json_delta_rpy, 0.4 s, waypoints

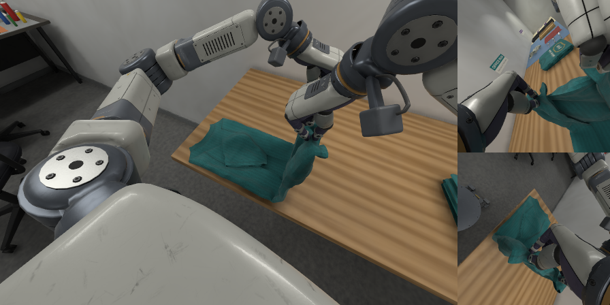R 403 65 284, 30 -26 -92, -17 93 -32, 0, tips 13 35 125, 17 49 125, 7 45 63, -10 42 56, -22 42 51. L 559 95 284, 22 -25 -94, -34 89 -31, 0, tips 14 -40 125, 16 -55 127, 6 -45 63, -10 -43 56, -22 -42 51. Base. Head 39 54. Camera 107 45 560, 46 37 -81, 63 -78 0

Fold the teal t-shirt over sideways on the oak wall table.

{"right": {"position": {"x": -4.6, "y": 23.7, "z": 4.1}, "rotation": {"roll": -1.1, "pitch": -0.2, "yaw": 0.0}, "thumb": {"thumb_x": 7.0, "thumb_y": 40.3, "thumb_z": -21.5}, "index": {"index_x": 8.3, "index_y": -37.0, "index_z": -25.0}, "middle": {"middle_x": 0.0, "middle_y": 0.0, "middle_z": -0.1}, "ring": {"ring_x": -0.2, "ring_y": 0.2, "ring_z": -0.3}, "little": {"little_x": 0.5, "little_y": -0.2, "little_z": 0.4}}, "left": {"position": {"x": -4.6, "y": 23.5, "z": 3.8}, "rotation": {"roll": -1.3, "pitch": -0.3, "yaw": 0.1}, "thumb": {"thumb_x": 5.8, "thumb_y": -40.2, "thumb_z": -23.5}, "index": {"index_x": 8.8, "index_y": 42.7, "index_z": -26.2}, "middle": {"middle_x": 0.0, "middle_y": 0.0, "middle_z": -0.1}, "ring": {"ring_x": -0.1, "ring_y": -0.3, "ring_z": -0.2}, "little": {"little_x": 0.4, "little_y": 0.0, "little_z": 0.0}}}
